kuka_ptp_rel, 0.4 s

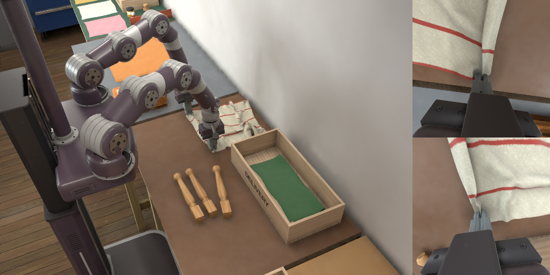R joints -32 71 15 64 0 30 -59, 468 63 816, 0 1 -100, 100 0 0, 5. L joints 21 78 -10 97 0 16 -110, 455 338 815, 0 0 -100, -100 0 0, 3. Torso joints 805. Base. Camera 64 -1060 1923, 24 71 -66, 93 -37 -6

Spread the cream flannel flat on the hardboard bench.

R: PTP_REL {A1 -2.52, A2 -8.60, A3 4.52, A4 9.72, A5 -0.83, A6 -5.39, A7 3.29}
R: GRIP(0.0)
L: PTP_REL {A1 1.77, A2 -6.10, A3 2.50, A4 9.36, A5 0.03, A6 -5.75, A7 -1.77}
L: GRIP(0.0)
SET_base({forward 0.3, left 0.1, turn_left -0.01})
